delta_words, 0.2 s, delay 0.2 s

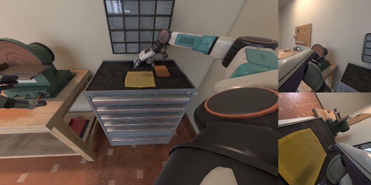R 35 289 599, -2 94 35, -100 0 -5, 93, tips 7 -12 120, 22 112 116, 4 113 121, -9 31 78, -18 32 70. L -313 164 195, 19 59 78, 80 37 -48, 93, tips 15 10 122, 21 -103 119, 4 -105 123, -13 -106 119, -28 -101 98. Camera 362, 0 66 75, 100 0 0

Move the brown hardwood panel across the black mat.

R right 91 up 4 away 25 tipaway 0 close 1t500500500i500500500m500500501r500500500l500500501 L right 0
